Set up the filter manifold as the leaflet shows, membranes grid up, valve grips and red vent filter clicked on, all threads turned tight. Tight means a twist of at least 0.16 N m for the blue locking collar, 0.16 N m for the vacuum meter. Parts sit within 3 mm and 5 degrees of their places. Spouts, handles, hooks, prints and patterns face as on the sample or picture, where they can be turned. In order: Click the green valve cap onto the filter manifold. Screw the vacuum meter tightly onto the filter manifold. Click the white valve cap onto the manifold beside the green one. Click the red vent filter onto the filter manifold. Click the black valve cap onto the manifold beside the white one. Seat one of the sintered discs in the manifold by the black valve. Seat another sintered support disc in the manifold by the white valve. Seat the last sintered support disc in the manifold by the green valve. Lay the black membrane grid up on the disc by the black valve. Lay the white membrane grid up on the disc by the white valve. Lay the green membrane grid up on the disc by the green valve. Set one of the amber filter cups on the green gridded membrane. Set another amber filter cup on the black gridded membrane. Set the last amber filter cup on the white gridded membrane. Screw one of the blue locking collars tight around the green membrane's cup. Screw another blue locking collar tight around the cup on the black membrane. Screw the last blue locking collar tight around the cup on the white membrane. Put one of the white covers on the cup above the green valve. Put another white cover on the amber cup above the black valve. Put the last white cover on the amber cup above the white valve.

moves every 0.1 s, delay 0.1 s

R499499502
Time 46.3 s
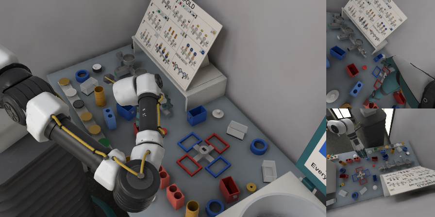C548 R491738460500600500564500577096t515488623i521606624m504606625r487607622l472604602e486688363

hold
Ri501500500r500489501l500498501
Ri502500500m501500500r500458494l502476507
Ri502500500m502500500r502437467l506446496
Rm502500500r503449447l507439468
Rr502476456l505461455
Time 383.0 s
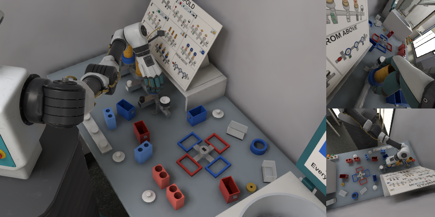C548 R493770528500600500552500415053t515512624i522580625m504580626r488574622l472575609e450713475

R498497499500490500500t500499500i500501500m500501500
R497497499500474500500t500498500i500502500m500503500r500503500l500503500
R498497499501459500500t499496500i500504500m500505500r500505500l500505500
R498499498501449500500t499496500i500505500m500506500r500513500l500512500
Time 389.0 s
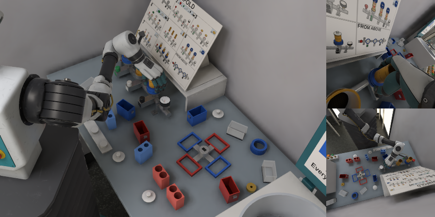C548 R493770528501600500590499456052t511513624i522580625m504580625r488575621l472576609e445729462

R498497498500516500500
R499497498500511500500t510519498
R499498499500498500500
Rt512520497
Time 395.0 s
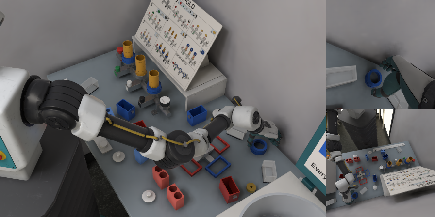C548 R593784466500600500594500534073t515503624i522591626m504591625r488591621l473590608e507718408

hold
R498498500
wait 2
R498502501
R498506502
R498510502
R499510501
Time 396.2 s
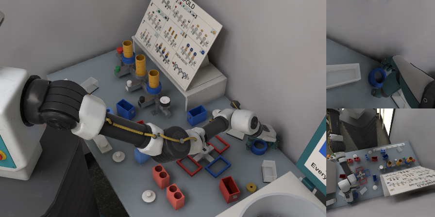C548 R593791467500600500594500534073t515503624i522591626m504591625r488591621l473590608e505720415

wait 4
R499497499
hold
hold
hold
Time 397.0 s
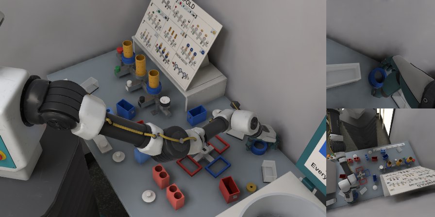C548 R593791467500600500594500534073t515503624i522591626m504591625r488591621l473590608e505720415

Rt500505500i499495500m500495500r500495500l499493501
hold
Rt500505500m500495500r500495500l500494500
Rt500504500i500496500m500495500r500495500l500495500
Rt500504500i500496500m500495500r500495500l500495500
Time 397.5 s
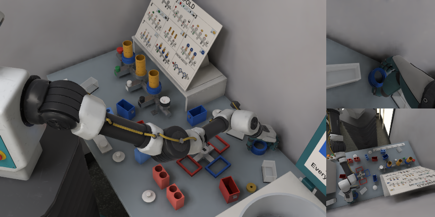C548 R593791467500600500594500534063t515508624i521586625m504586625r488585621l473582609e505720415

Rt500504500i500495500m500495500r500495500l500495500
Rt500504500i500495500m500495500r500495500l500495500
Rt500499500i500495500m500495500r500495500l500495500
Rt500503500i500499500m499500500l500502500
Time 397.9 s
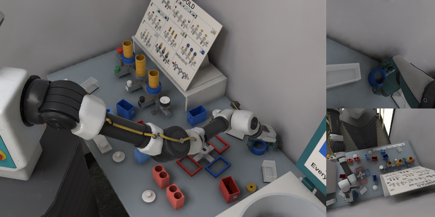C548 R593791467500600500594500534055t515510624i521581626m504580625r488579621l472576609e505720415

Rt500510500i500498500m500500499
Rt501517498i500496499m500499499
Ri500493499m500497499
R498496499t501514498i500490499m500494499r499498500l500498500
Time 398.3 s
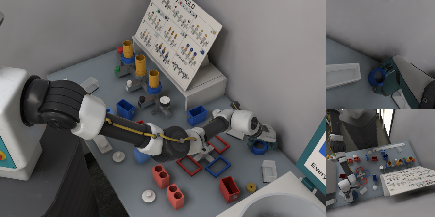C548 R593791467500600500594500534053t515514624i521582625m504582625r488576621l472578609e505720415

R498493499i500489499m500493499
R498486500
R497477500
R492467504500497500500
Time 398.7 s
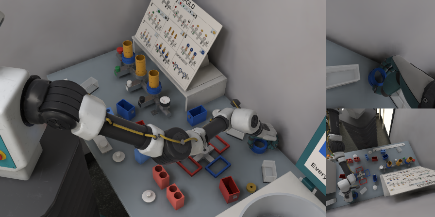C548 R593788467500600500594500534053t515513624i521581625m504581625r487575621l472577609e505720413

R484458510500492500500
R474456517500487500500
R466459522499484500500
R460465526499482500500
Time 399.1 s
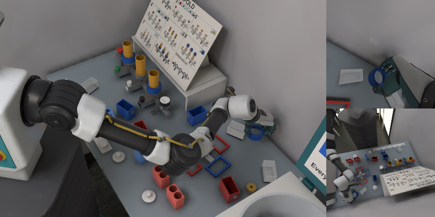C548 R586772472501600500589499546053t515513624i521581625m504581625r487575621l472576609e511712400

R457470529500481501500
R456473531500481501500
R457474531500482501500
R458474531500482500500
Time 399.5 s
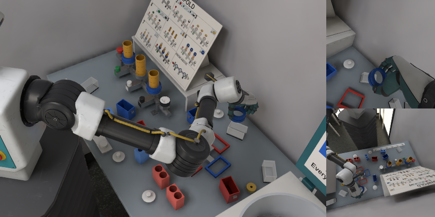C548 R569760485501600499574500568053t515513624i521581625m504581625r487575621l472576609e516702395

R457474531501482500500
R457474530501482501500
R457474530500482501500
R457475530500482500500
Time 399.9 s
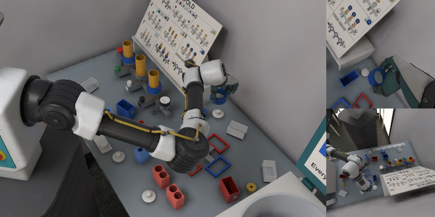C548 R551750497500600500554500584053t515513624i521581625m504581625r487575621l472576609e516703398

R456475531500481500500
R458475530500482500500
R458474531500482500500
R457474531500482500500
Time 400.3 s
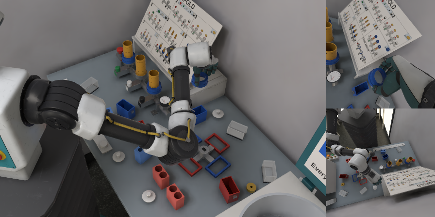C548 R534740510501600500530500595053t515513624i521581625m504581625r487575621l472576609e510714410

R456474531500482501500
R457475530500482501500
R457475530500482500500
R457474530500482500500
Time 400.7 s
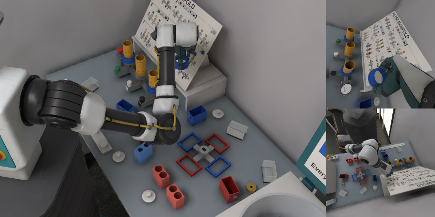C548 R516730523500600500504500600053t515513624i521581625m504581625r487575621l472576609e499722431

R456474530500482500500
R457474529500482500500
R458475529500482500500
R456479530500482500500
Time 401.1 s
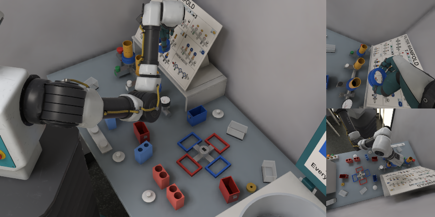C548 R499720536500600500478500598053t515513624i521581625m504581625r487575621l472576609e485721452

R455490530500482500500
R460508527501484500500
R469529520501487500500
R481544512501491500500
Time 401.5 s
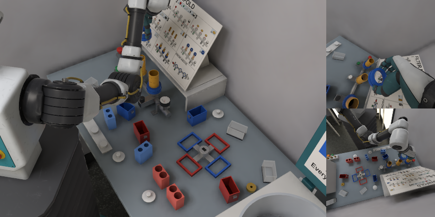C548 R482720548500600500455500589053t515513624i521581625m504581625r487575621l472576609e470715468

R490550506
R496544502
R498534499
R498521499
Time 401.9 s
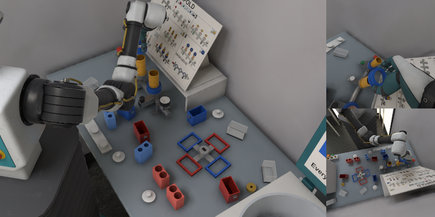C548 R478739551500600500450500586053t515513624i521581625m504581625r487575621l472576609e465721465

R498511499
R498504499
hold
hold
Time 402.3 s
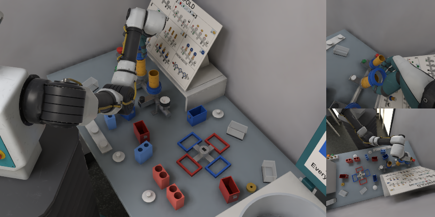C548 R478744551500600500450500586053t515513624i521581625m504581625r487575621l472576609e464724463

R499498499t500514498i499490499m501494499
hold
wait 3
R499499499
hold
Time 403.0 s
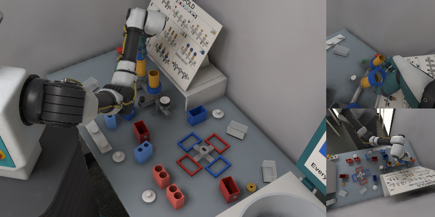C548 R478744551500600501450500587053t515513624i521581625m504580625r487575621l472576609e464724463

hold
hold
R499501499499500500500
R500505500
R499509500
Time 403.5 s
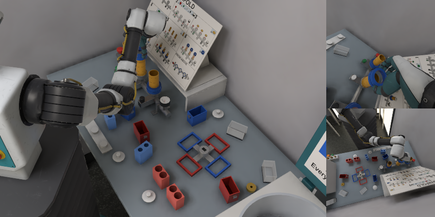C548 R478746551500600500450500587053t515513624i521581625m504580625r487575621l472576609e464724463

R499511499
R499511499
R499509499
R499508499
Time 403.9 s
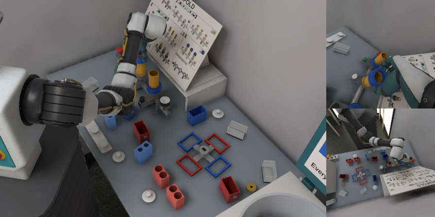C548 R478750551500600500450500587053t515513624i521581625m504580625r487575621l472576609e464725462

R498507499
R499506499
R499506499
R499508499
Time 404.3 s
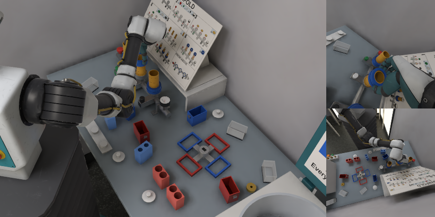C548 R478754551500600500450500587053t515513624i521581625m504580625r487575621l472576609e463726461

R498510499
R499514499
R499518499
R499518499
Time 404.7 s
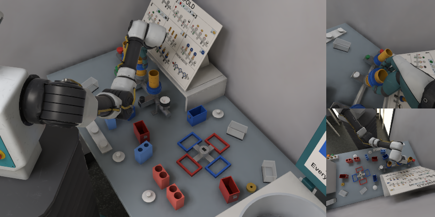C548 R478760551500600499450500586053t515513624i521581625m504580625r487575621l472576609e463727460

R498516499
R499511499
R499508499
R499504499
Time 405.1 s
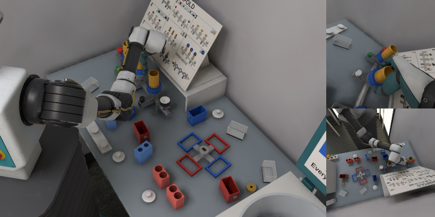C548 R478767551500600499450500586053t515513624i521581625m504580625r487575621l472576609e462728459

R499503499
R499502499
hold
R499499499
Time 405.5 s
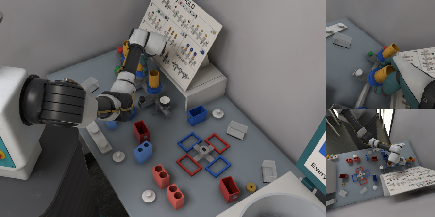C548 R478768551500600500450500586053t515513624i521581625m504580625r487575621l472576609e462728459

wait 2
R499499499500506499500t502518498i499489499
R499499499500515499500t502519498m500493499
R499499499500532500500
R499499499500548500500
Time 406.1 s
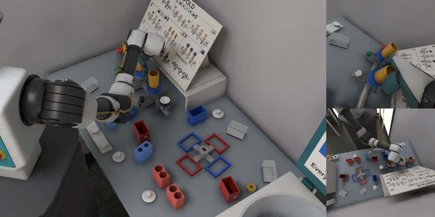C548 R478768551500600500458500591053t515513624i520581625m504580625r487575621l472576609e461730458

R499499499500555499500t500519497i500488499
R499499499500556499500
R499499499500555499500
R499499499500555499500
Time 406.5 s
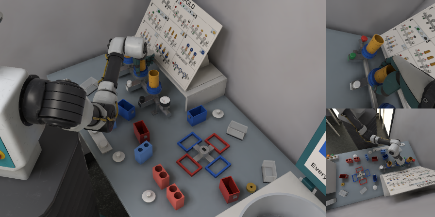C548 R478768551500600500528500596052t515514624i521581625m504581625r487575621l472576609e447736454

R499499499499553499500
R499499499499552499500
R499499499500550499500
R499499498500545499500
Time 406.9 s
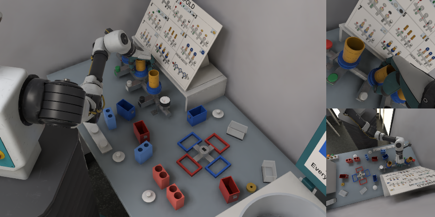C548 R478769551500600499587500549052t515514624i521581625m504581625r487575621l472576609e437730462

R499499499500540500500
R500498498500530500500
R500498498500516500500
hold
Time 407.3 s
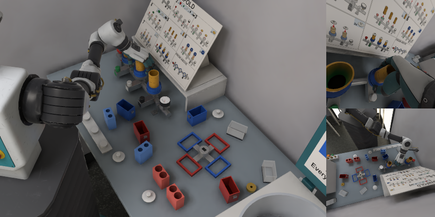C548 R478769551500600500600500495052t515513624i521581625m504581625r487575621l472576609e437717473

R499498498500500500500
hold
R499498498500498500500t500509499i499494499m500497499
R499498498500495500500t499500500i500499500m499500500
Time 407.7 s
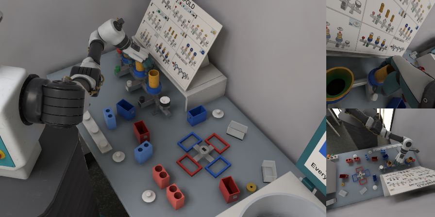C548 R478769551500600499600500490052t516513624i521581625m504580625r487575621l472576609e438715474

R499499499500485500500t499498500i500502500m500502500r500502500l500502500
R499499499500470500500t499496500i500504500m500504500r500505500l500505500
R499498498500459501500t499495500i500505500m501506500r500511500l500511500
R499498499501452501500m500504500r500510500
